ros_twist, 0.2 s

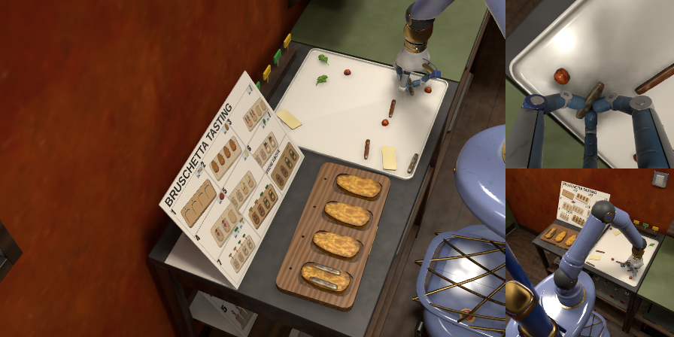R 424 -208 8, 0 0 -100, 90 44 0, 12, tips 0 -16 132, 10 8 130, -10 8 130. Base. Camera 186 1116 1309, 31 -54 -78, -90 -43 -7

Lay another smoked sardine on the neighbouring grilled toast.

twist: {linear: {x: -0.001, y: 0.000, z: 0.053}, angular: {x: 0.00, y: 0.00, z: 0.00}}
gripper: {position: 0.000}
thumb: {thumb_x: 0.000, thumb_y: 0.000, thumb_z: 0.000}
index: {index_x: 0.000, index_y: 0.000, index_z: 0.000}
middle: {middle_x: 0.000, middle_y: 0.000, middle_z: 0.000}
cmd_vel: {linear: {x: 0.000, y: 0.000}, angular: {z: 0.00}}
